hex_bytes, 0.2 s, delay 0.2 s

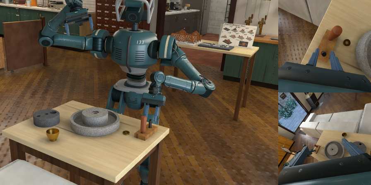R -283 211 1459, 26 56 -79, -95 28 -11, 110. L 89 605 1310, -13 90 -42, -96 0 30, 36. Base. Camera 676, 2 34 94, 100 -5 0

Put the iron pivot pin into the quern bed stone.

8008008008008008000007F17FD827800800800ACF800800800
